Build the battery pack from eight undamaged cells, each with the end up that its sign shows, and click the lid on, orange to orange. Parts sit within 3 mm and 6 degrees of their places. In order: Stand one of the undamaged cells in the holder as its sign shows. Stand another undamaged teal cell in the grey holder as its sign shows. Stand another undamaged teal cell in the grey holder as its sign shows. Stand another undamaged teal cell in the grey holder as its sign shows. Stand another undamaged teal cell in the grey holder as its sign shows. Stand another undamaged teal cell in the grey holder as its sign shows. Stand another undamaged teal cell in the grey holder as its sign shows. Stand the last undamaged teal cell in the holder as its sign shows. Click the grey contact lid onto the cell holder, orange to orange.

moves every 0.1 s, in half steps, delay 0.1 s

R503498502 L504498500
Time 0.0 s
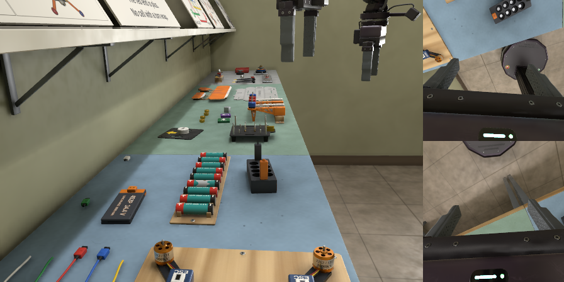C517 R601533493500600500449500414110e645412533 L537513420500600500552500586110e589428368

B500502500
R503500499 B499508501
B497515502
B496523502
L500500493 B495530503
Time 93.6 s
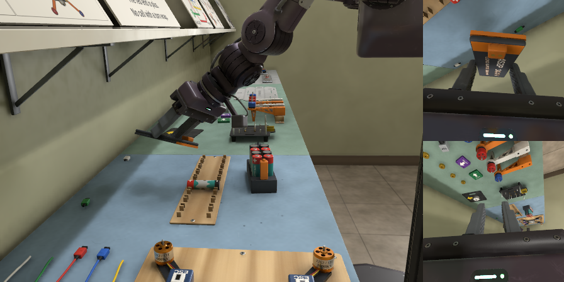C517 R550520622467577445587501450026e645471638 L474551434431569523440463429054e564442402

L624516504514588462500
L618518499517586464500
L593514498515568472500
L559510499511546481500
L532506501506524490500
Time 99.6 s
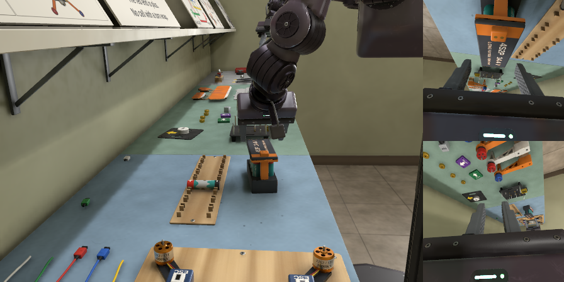C517 R549520622467577445587501450026e645471638 L524554443501575566400500502071e561432410

L531440427
L525460440
L515478460
L508490479
hold
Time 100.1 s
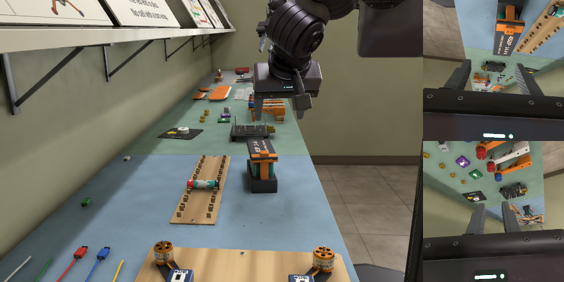C517 R550520622467577445587502450026e644471638 L530540427501575566400500502071e569423413

hold
hold
hold
hold
hold
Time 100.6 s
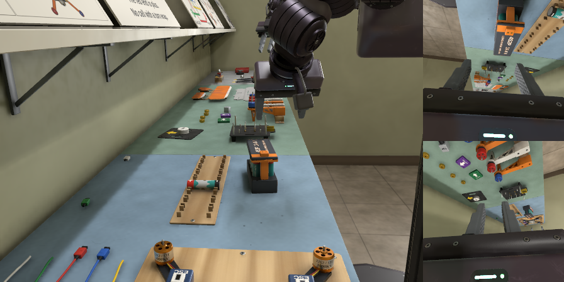C517 R550520622467577445587501450026e644471638 L530540426501575567400500502071e570423413

hold
hold
hold
hold
hold
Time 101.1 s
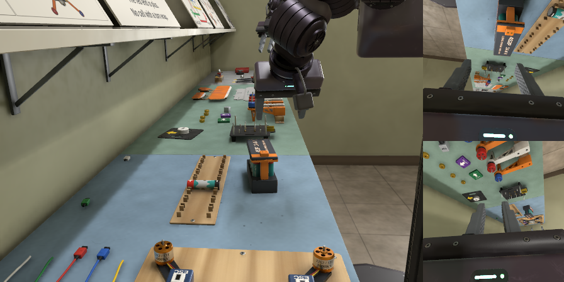C517 R549520622467577445587502450026e644471638 L530540426501575567400500502071e570423413

done
